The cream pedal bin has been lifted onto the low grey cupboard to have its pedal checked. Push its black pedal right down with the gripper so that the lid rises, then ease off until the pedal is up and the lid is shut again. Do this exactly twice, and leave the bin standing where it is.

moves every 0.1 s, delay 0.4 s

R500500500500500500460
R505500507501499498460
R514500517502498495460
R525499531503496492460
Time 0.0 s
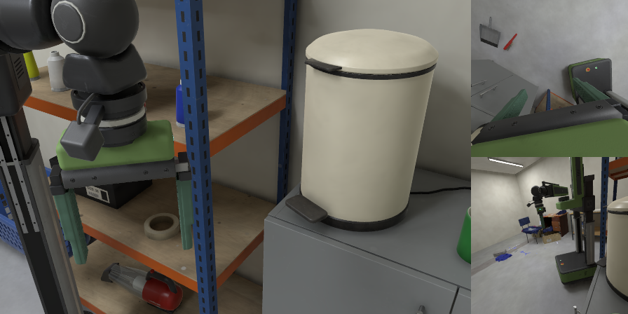C528 R469582347500600500402500481110e446515357

R535498543505494489460
R541496551506493486460
R543494555506493485460
R543492555506493485472
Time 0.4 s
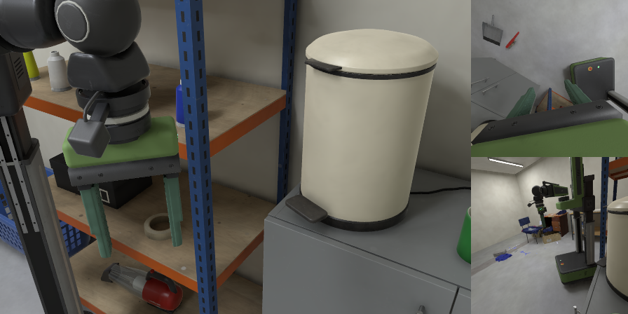C528 R473582351504600502402505479057e447515360

R544491556506493485500
R544489555507493485500
R544487555507493485500
R543485555507493484500
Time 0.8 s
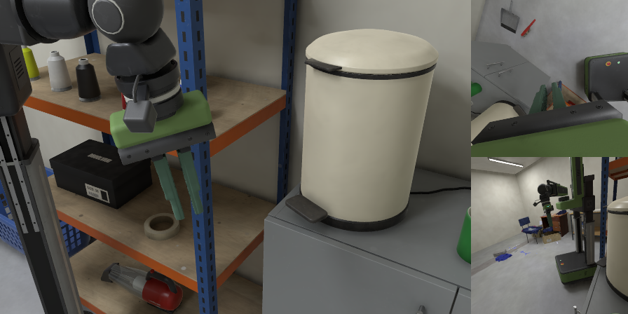C528 R485581367518598508406519473007e449515368

R543484555507493484500
R542482555506493485500
R542481554506493485500
R542479554506493485500
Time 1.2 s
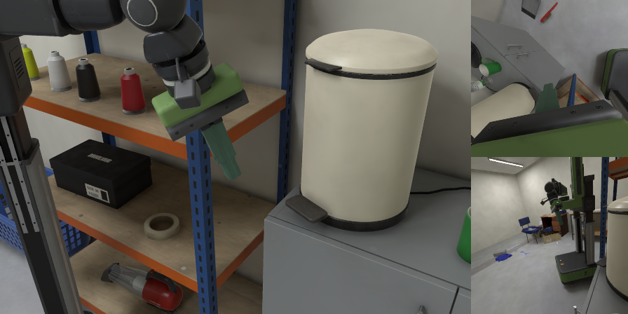C528 R502577388535592518414539467000e454515381

R542478554507493485500
R542477554507493485500
R541476554507493485500
R537477549506493486500
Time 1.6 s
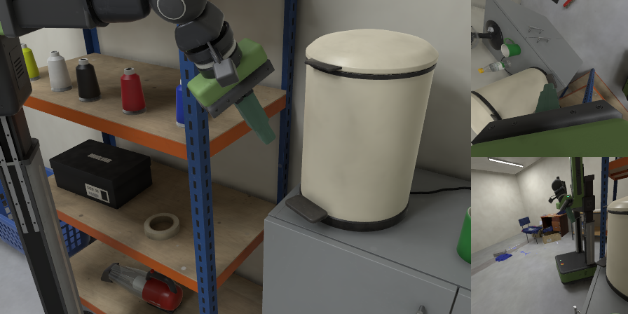C528 R516571406548584527425555463000e459515391

R531480541505494488500
R521485527504496491500
R511491514
R504496505
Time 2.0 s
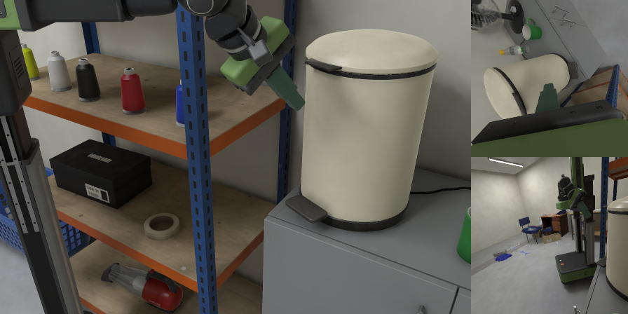C528 R530564425558573537438569462000e466515401

hold
hold
hold
R500501499
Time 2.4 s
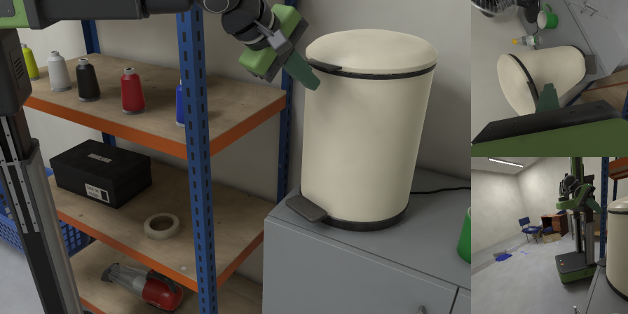C528 R535560432562567541444574463000e469515404

R500504499
R500509500e500509500
R500515500e500515501
R500521500e500520501
R500526500e501525501
R500531500e502527501
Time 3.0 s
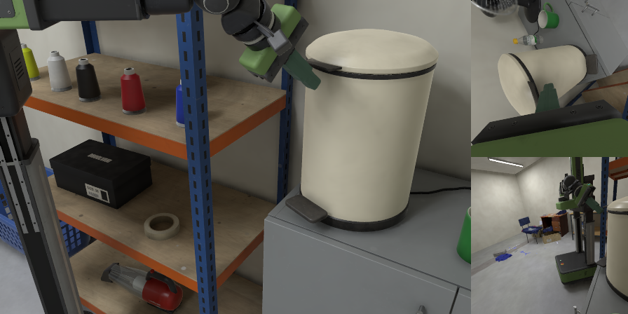C528 R535560432562567542445574463000e469516404

R500535500e503528502
R500535499e503528502
R500534499e502528501
R500532499e501528501
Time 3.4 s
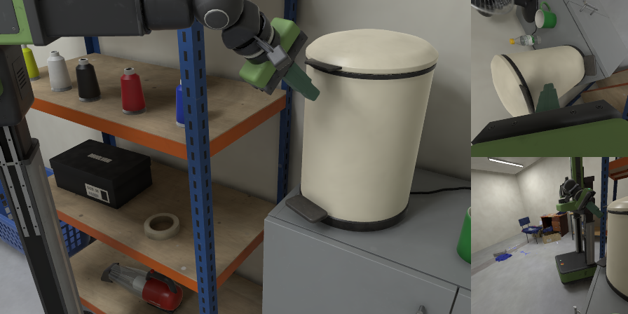C528 R535568432562567542444574463000e469524404

R500531500e500528501
R500532500e501528501
R500532500e501528501
R500532500e501528501
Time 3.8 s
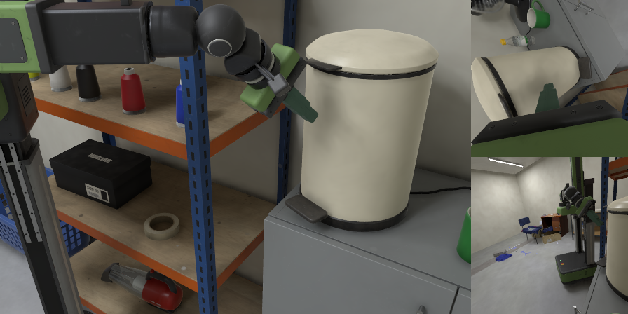C528 R535579432561568541443573462000e469534405

R500532500e500528501
R500532500e500528501
R500531499e500528500
R500531499e500528500
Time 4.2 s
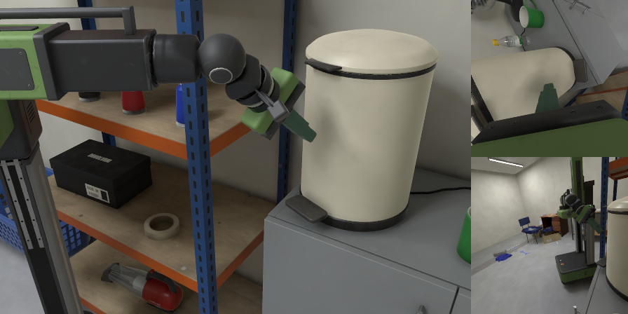C528 R535588432561568541443573462000e469542405

R500530499e500528500
R500531500e500528501
R500532500e501528501
R500532500e501528501
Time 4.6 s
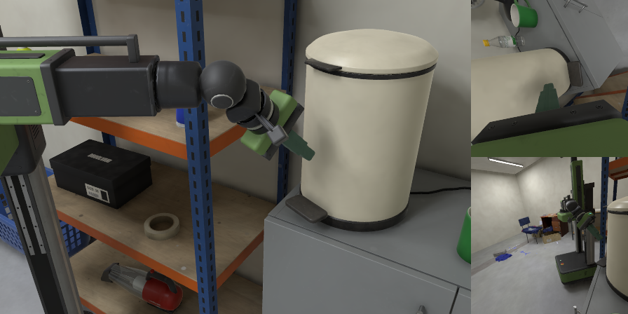C528 R535598432561568541443573462000e469552405

R500532500e501528501
R500531500e500528501
R500531500e500528500
R500530500e500528500
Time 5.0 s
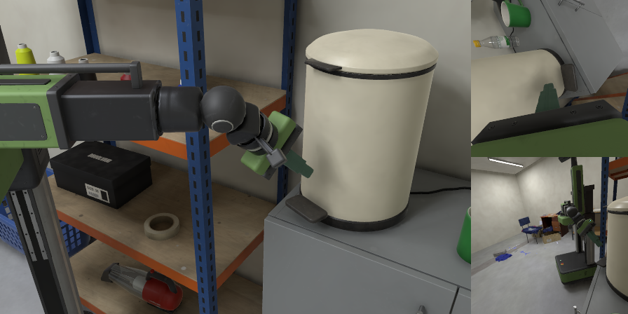C528 R535609432561568541443573462000e469564405

R500528499e498528499
R500523499e497526499
R500517500e498520499
R500510500e499512500
